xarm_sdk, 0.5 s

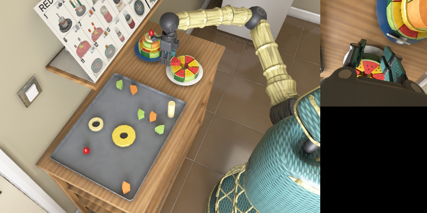R 657 -429 922, -1 -1 -100, -22 -98 1, 49. Camera 481 570 2036, 11 -53 -84, -97 -22 1
arm.set_servo_cartesian([657.4, -429.1, 922.2, 179.6, 0.4, -12.7])
arm.set_gripper_position(373)

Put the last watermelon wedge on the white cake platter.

arm.set_servo_cartesian([657.2, -429.2, 910.5, 179.5, 0.4, -12.7])
arm.set_gripper_position(359)
